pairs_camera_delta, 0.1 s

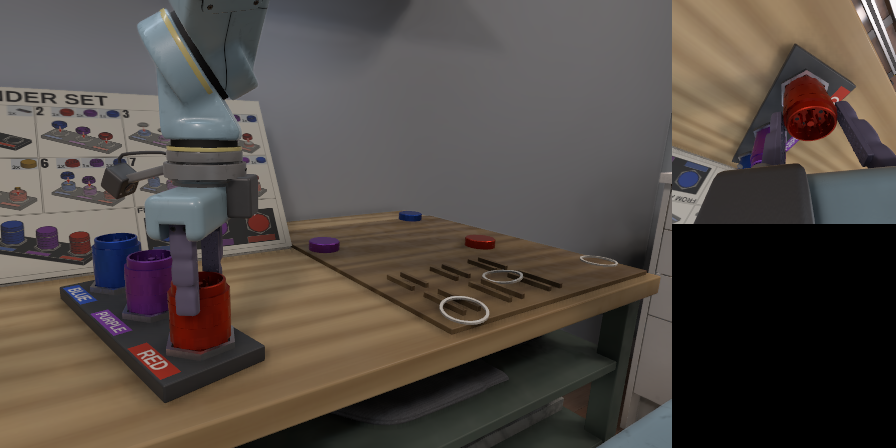R -117 49 405, -2 98 22, -4 22 -98, 51. Base. Camera 206, 2 -98 -21

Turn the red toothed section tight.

position x=+0 y=+1 z=+0 rotation rx=-0.1 ry=+3.4 rz=+0.7 grip=-9 | base forward=+0 left=+0 turn_left=+0.0
